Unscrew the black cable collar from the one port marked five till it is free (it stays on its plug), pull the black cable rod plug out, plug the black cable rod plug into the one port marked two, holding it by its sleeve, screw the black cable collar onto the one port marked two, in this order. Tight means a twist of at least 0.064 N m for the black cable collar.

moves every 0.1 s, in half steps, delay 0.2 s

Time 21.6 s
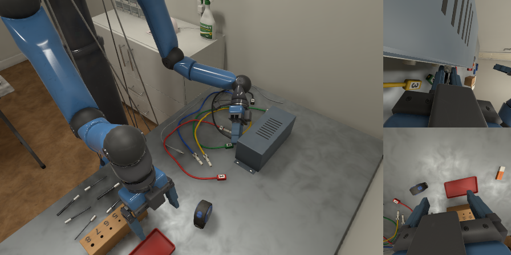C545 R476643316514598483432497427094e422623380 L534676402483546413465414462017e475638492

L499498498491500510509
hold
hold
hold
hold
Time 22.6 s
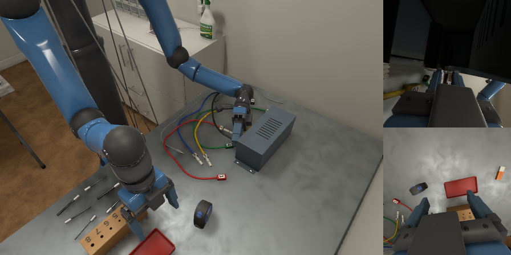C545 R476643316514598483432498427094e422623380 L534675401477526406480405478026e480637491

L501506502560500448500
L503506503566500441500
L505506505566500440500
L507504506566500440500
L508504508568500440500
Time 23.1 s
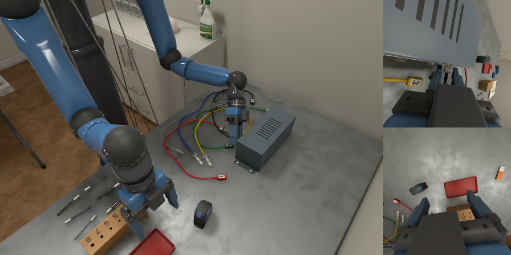C545 R476643316514598483432498427094e422623380 L534677402499573432445443439026e472638491

L508502508568500440500
L508500508569500438500
L506500508571498437500
L506498508576498436500
L505494505576500436500
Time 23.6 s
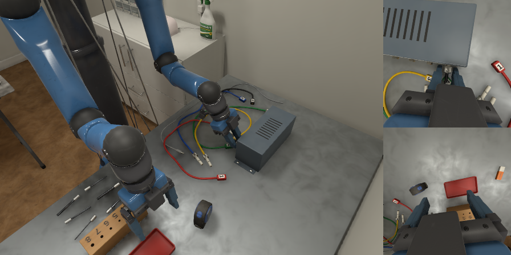C545 R476643316514598483432497427094e422623380 L536677404549586486436526428026e468637482

L503494505566500441500
L503496505557500451500
L503494503549500459500
L501494502538500467500
L499496502525500478488
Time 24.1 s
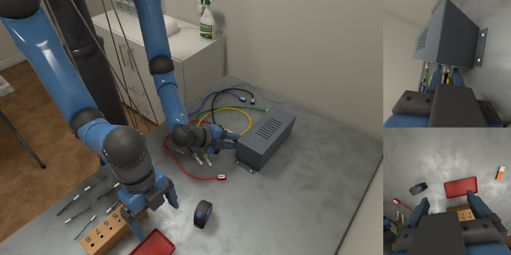C545 R476643316514598483432498427094e422623380 L537676405586542529469588465026e466631464

L499498502511500491500
hold
hold
L500500500
hold
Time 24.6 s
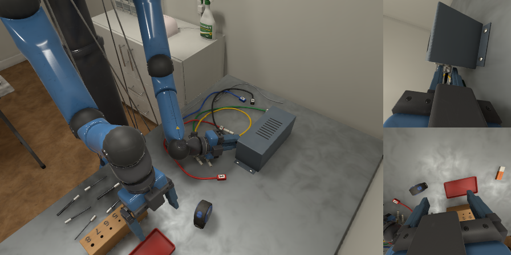C545 R476643316514598483432498427094e422623380 L537675405591524534482596479017e466626455

L500500500497500503500
L500502500489500509496
L500504500478500521500
L500506500462500533500
L498508499451500542500
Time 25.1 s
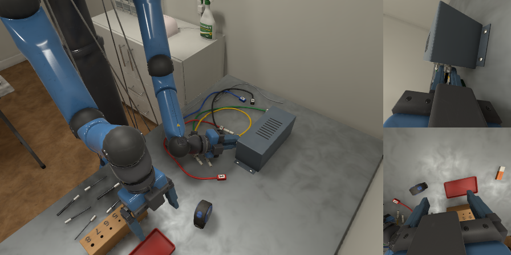C545 R476643316514598483432498427094e422623380 L537675405589532532477594474017e466627457

L499508498445500547500
L497508497443498549500
L497506497442498551500
L495506495442500552500
L495504495442500551500
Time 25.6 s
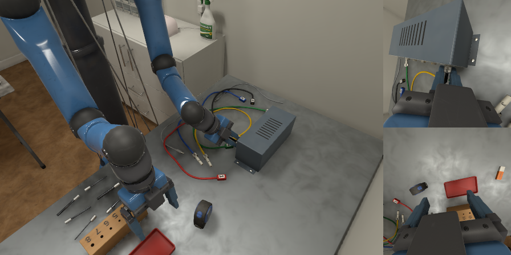C545 R476643316514598483432498427094e422623380 L536677404565576504443552436017e466635474

L495504495442498551500
L495502495442498552500
L493502494442498552500
L493500494442498551500
L493498494444498551500
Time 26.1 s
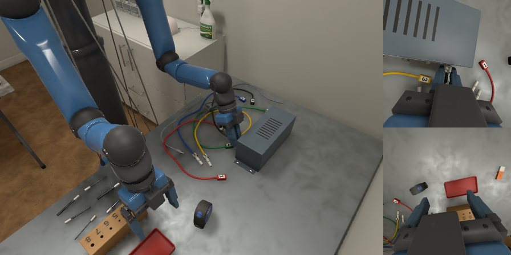C545 R476643316514598483432498427094e422623380 L535677403520587455434478428017e469638487

L493498494444498553500
L495496495444498551500
L495496495447500550500
L497494495452500545500
L499496498466498532500
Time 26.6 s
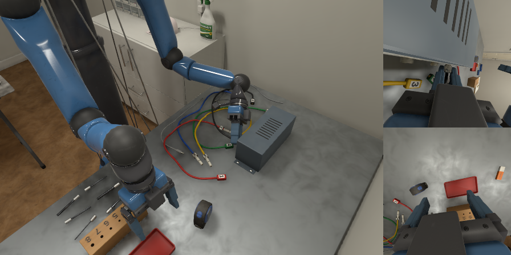C545 R476643316514598483432498427094e422623380 L534676402485550415462418458017e473638493

L499496498480498519510
L499498498491500510509
hold
hold
hold
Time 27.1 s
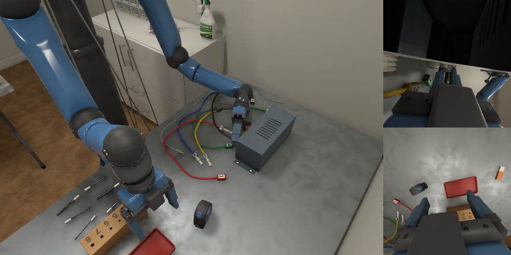C545 R476643316514598483432498427094e422623379 L534675401477524406482404480024e479637492

hold
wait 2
L500502500511500491500
L500504500525500478500
L499504502544500460500
L499506504561500446500
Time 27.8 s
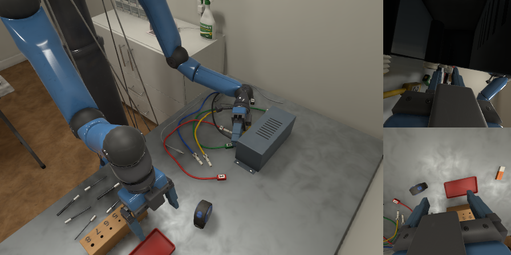C545 R476643316514598483432498427094e422623380 L534675401478528407479405476026e478637492

L503506503566500441500
L507506506568500442500
L509504507568500442500
L509504507568500440500
L508502508568500440500
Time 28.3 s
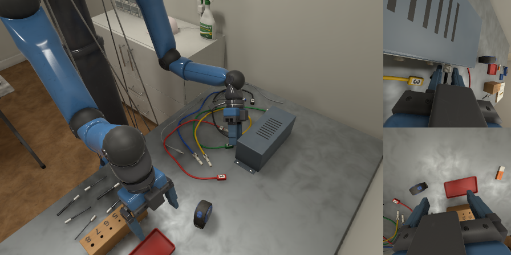C545 R476643316514598483432498427094e422623380 L534677402504577436442450436026e471639491

L506500508569500438500
L506498508571500437500
L506498508576500436500
L507496506576498436500
L505494505566500441500
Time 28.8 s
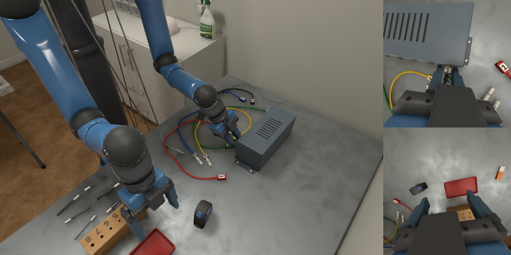C545 R476643316514598483432498427094e422623380 L536677404554584492437534430026e467636479

L503494505558500449500
L501496504549500458500
L501494502538500469500
L501496502524500480488
L500498500511500491500
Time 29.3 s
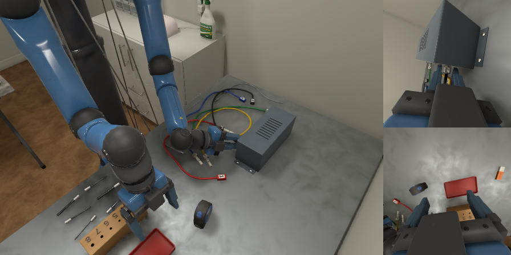C545 R476643316514598483432498427094e422623380 L537676405588537530473591469026e466629461

hold
L499498502500500500500
hold
L499500502
L499502502497500503500
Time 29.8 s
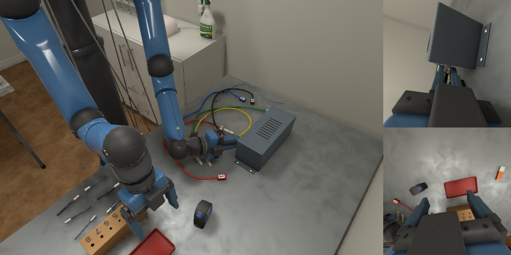C545 R476643316514598483432498427094e422623380 L537675405591525534482596479017e466625455

L499502502489500509496
L499504502478500521500
L499506502464500534500
L498508499453500543500
L498508499445498547500
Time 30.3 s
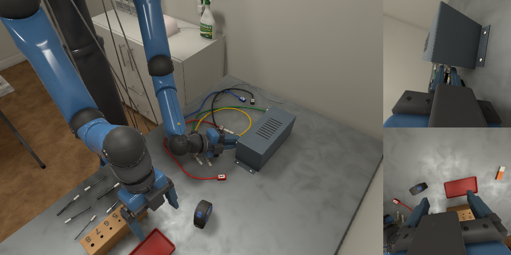C545 R476643316514598483432498427094e422623380 L537675405588535531474592471017e466629460

L496508499442498551500
L497508497442498551500
L495506496442498551500
L495506496442498551500
L495504496442498552500
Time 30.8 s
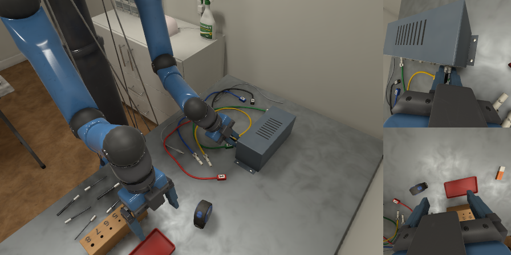C545 R476643316514598483432498427094e422623380 L536677404561580500440545434017e467636476

L493504496442498552500
L493502494442498551500
L493500494442498552500
L493500494442500552500
L493498494444500553500
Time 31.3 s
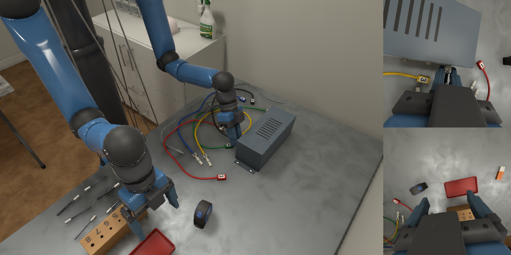C545 R476643316514598483432498427094e422623380 L535677403517585451436472429017e470638488

L493496496444498553500
L495496496446498552500
L497496497452500545500
L499496498466500532500
L499496498480498519510
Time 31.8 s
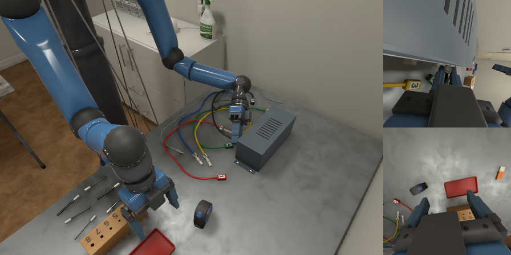C545 R476643316514598483432498427094e422623380 L534676402483545412466414463017e475638493

L499498498491500510509
hold
hold
hold
hold
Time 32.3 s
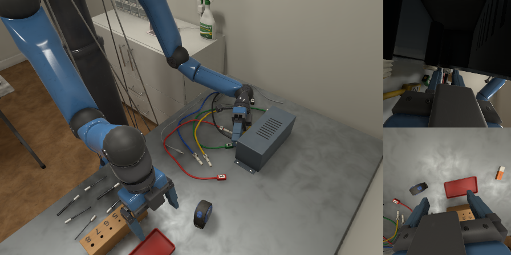C545 R476643316514598483432498427094e422623379 L534675401477524406482404480027e480637491

hold
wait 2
L499502502511500489500
L499504502525500478500
L498504499544500462500
L499506502560500448500
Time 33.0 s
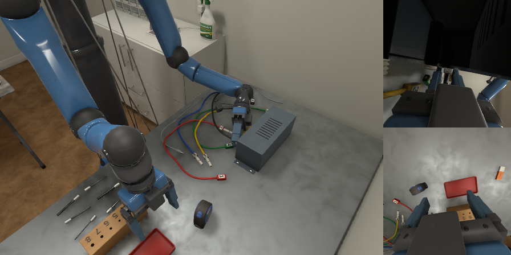C545 R476643316514598483432498427094e422623380 L534675401478529407478405476026e479637492

L503506505566500441500
L507506506566500440500
L509504507566500440500
L509504507568500440500
L509502507568500440500
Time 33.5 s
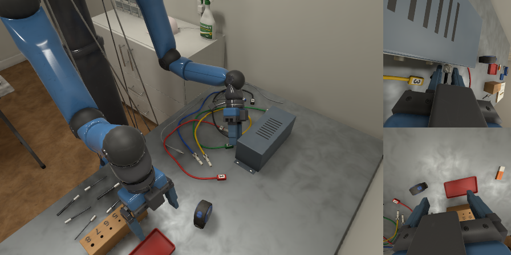C545 R476643316514598483432498427094e422623380 L534677402504577436442450436026e471639491

L506500508569498438500
L506498508571498437500
L506496508576500436500
L506496508576500436500
L503496505568500442500
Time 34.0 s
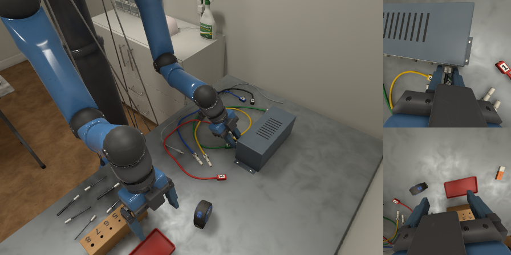C545 R476643316514598483432498427094e422623380 L536677404555583492438535430026e467637479

L501494502557500451500
L501494502547500459500
L501496502536500466500
L501496502525500478488
L499498502513500491500
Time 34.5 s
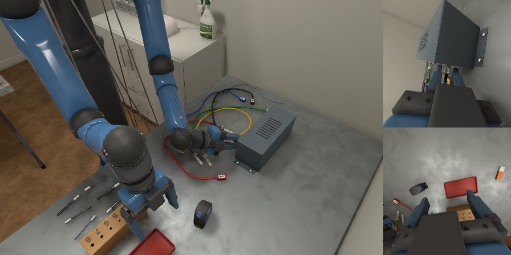C545 R476643316514598483432498427094e422623380 L537676405588537530472591469026e466629461

L499500502
hold
hold
hold
L500500500497500503500
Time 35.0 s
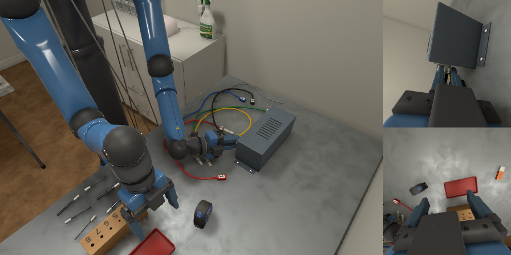C545 R476643316514598483432498427094e422623380 L537675405591524534482596480017e466626455

L500502500489500509496
L500504500478500521500
L498506499462500533500
L498508499451500542500
L496508499445500547500
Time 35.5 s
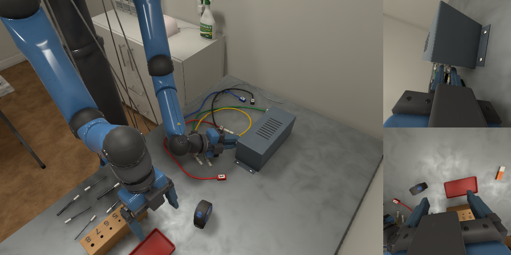C545 R476643316514598483432498427094e422623380 L537675405588535531474592471017e466629460

L497506497443498549500
L497506497442498551500
L495506496442500552500
L495504495442498551500
L495504495442498551500
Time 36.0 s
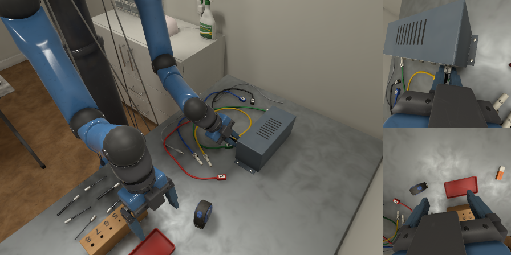C545 R476643316514598483432498427094e422623380 L536677404561579500440545434017e467636477

L495502495442498551500
L493500494442498551500
L493500494442498551500
L493498494442498552500
L493498494444500553500
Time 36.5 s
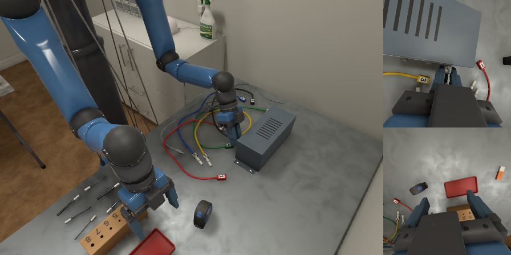C545 R476643316514598483432498427094e422623380 L535677403517585450436472429017e470638489

L495496495444500551500
L495496496447500550500
L497494497452498545500
L499496498466498532500
L499496498480500519510
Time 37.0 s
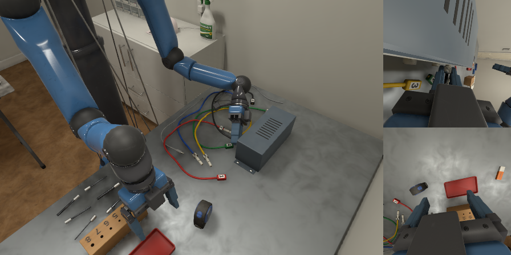C545 R476643316514598483432498427094e422623380 L534676402483545412465414463017e475638493

L501498498492500508509
hold
L498500499502500501500
hold
hold
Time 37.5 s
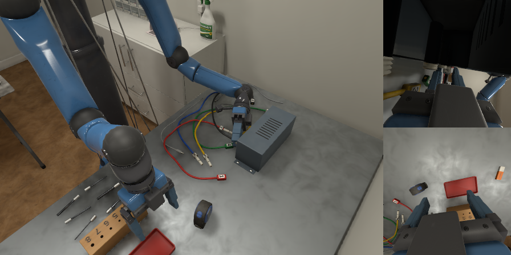C545 R476643316514598483432498427094e422623379 L534675401477524406481404480027e479637492

hold
hold
L500502500511500491500
L499504502525500478500
L498506501544500462500
L499508502560500448500
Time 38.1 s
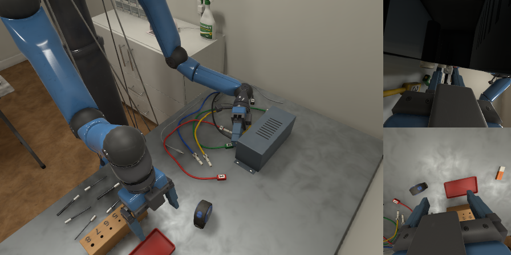C545 R476643316514598483432498427094e422623380 L534675401479531407476406474026e478637492

L503506503566500441500
L507504506568500442500
L509504507568500440500
L509504507568500440500
L508502508568500440500
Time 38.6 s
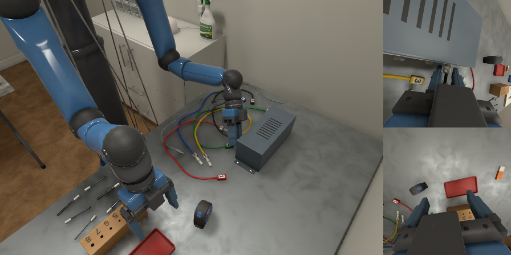C545 R476643316514598483432498427094e422623380 L534677402509581441440457433026e471639491

L508500508570498441500
L506500508573498437500
L506498508576500434500
L504496507576500436500
L503494505565500443500
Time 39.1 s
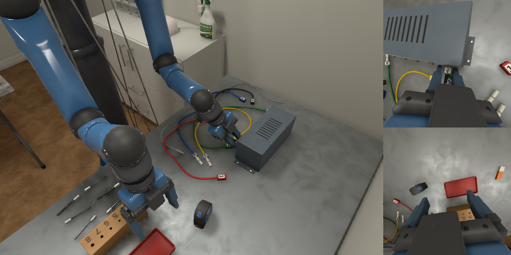C545 R476643316514598483432498427094e422623380 L536677404560580499441544432026e467636479

L503494505557500451500
L503494505549500458500
L501494502538500467500
L499496502524500480488
L500498500511500491500
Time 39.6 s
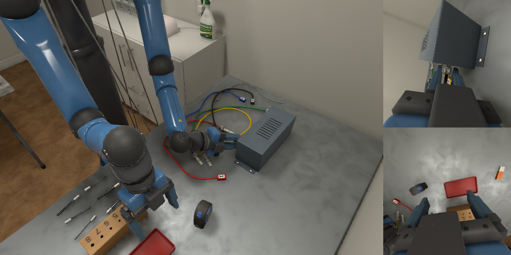C545 R476643316514598483432498427094e422623380 L537675405589533532476593472026e466629460

hold
hold
hold
hold
L499502502497500503496
L499502502489500509500
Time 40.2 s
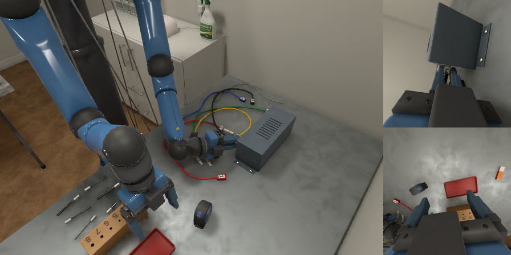C545 R476643316514598483432498427094e422623380 L537675405591524534482596479017e466625454

L499504502478500521500
L499506502464500534500
L498508501453500543500
L498508499445500547500
L496508499442498551500
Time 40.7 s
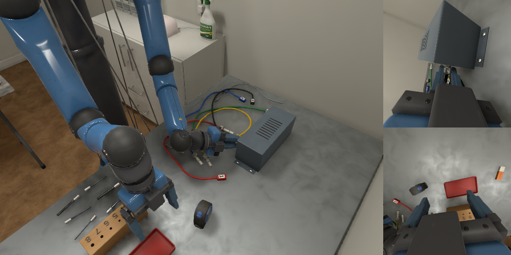C545 R476643316514598483432498427094e422623380 L537676405585544528467587463017e466630463

L496508499442498551500
L495506496442498551500
L495506496442498552500
L495504496442498552500
L495504496442498552500
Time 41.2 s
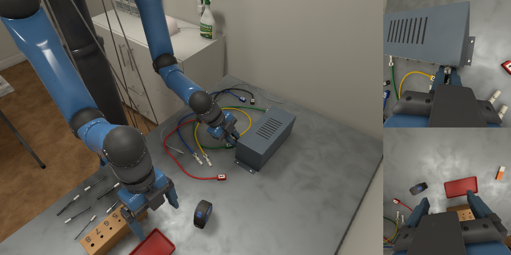C545 R476643316514598483432498427094e422623380 L536677404553585491437532429017e468636479

L493502496442498551500
L493502496442498551500
L493500496444500553500
L493498496444500553500
L493498496444498553500
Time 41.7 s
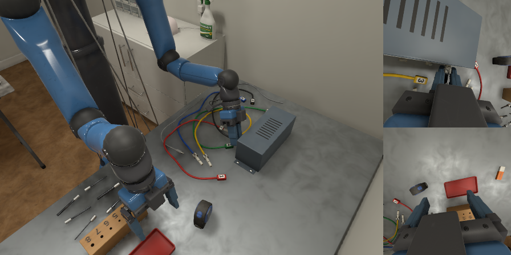C545 R476643316514598483432498427094e422623380 L535677402509580441439457433017e470639490

L495496496446498552500
L497496497452500545500
L498496499464500532500
L498498499480498519510
L498498499491500510509
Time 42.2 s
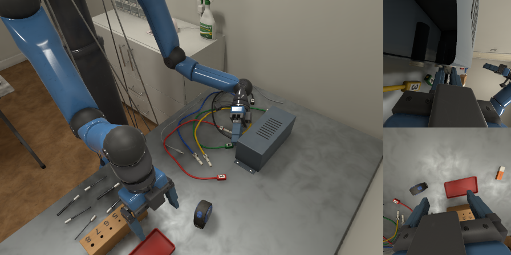C545 R476643316514598483432498427094e422623380 L534675402479535409473408471017e477637492

hold
hold
hold
hold
hold
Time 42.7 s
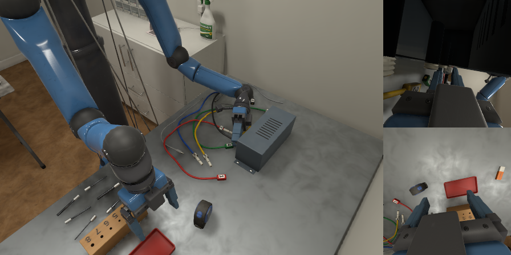C545 R476643316514598483432498427094e422623379 L534675401477524406482404480026e479637492

hold
L500502500511500491500
L500504500527500478500
L500506500544500460500
L501506502561500446500
L503506505566500441500
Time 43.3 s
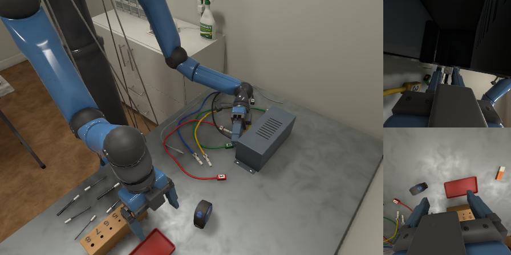C545 R476643316514598483432498427094e422623380 L534676401479535409474408471026e477637492

L505506505566500441500
L507504506568500440500
L509502507568498440500
L509502507568498440500
L508500508571500439500
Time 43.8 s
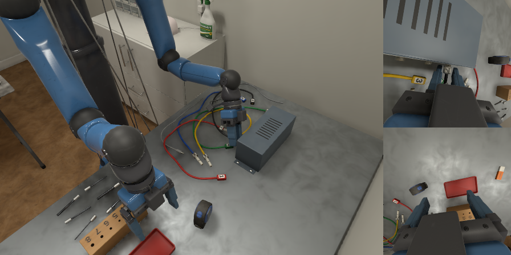C545 R476643316514598483432498427094e422623380 L534677402513584447437466430026e470638489

L506498508571500437500
L506498508574500435500
L506496508576500436500
L505494505568500442500
L501494502557500451500
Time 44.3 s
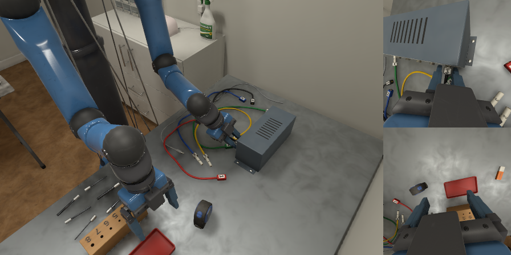C545 R476643316514598483432498427094e422623380 L537677404565576504443552436026e467635475

L501496502549500459500
L501496502536500466500
L499496502525500478488
hold
L499498502502500499500
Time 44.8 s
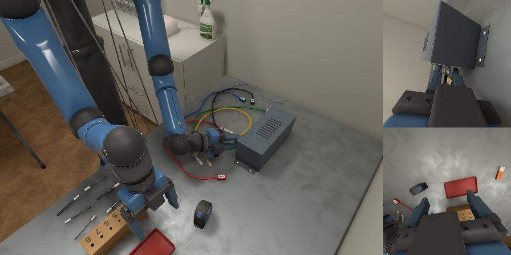C545 R476643316514598483432498427094e422623380 L537675405590530532478594475026e466627458

hold
hold
hold
L499500502497500503496
L500502500489500509500
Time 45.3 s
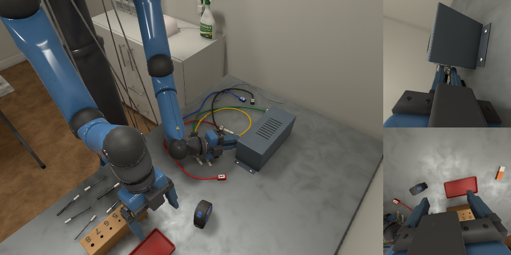C545 R476643316514598483432498427094e422623380 L537675405591524533482596480017e466626455

L500504500481498517500
L500506500467500530500
L498506499454500539500
L498506499448500544500
L498506499448500546500
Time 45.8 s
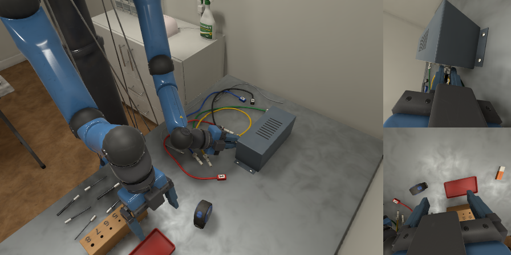C545 R476643316514598483432498427094e422623380 L537676405584547526465585461017e466630462

L497506497445498547500
L497506497445498547500
L497504497445498547500
L495504495447500548500
L495502495448500546500
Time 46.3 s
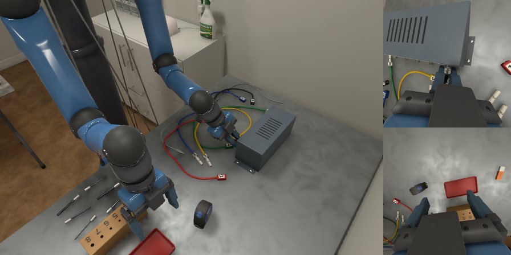C545 R476643316514598483432498427094e422623379 L536677404553584491437532429017e467636478

L497502497453500541500
L497500497465500530500
L499500498479500517500
L501500498492500508500
hold
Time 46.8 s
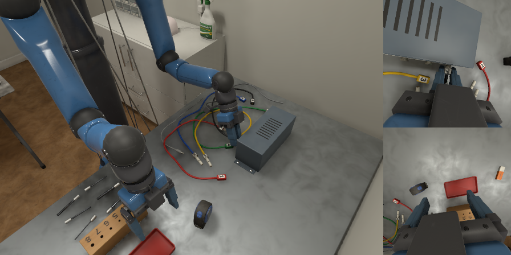C545 R476643316514598483432498427094e422623380 L535677403521587454435477427017e469638487

L500500500
hold
hold
L498500501
L497500503
L497500503
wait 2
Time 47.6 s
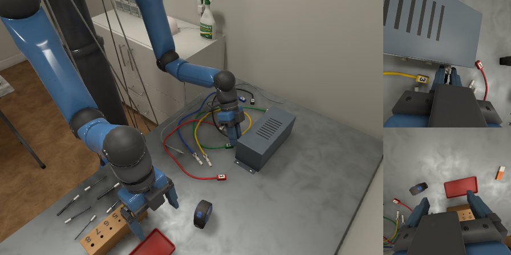C545 R476643316514598483432498427094e422623380 L535677403519586453436474428017e469638488

L500500500500500500510
L500500500500500500509
hold
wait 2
L498498501504500501500
L497498503510502501500
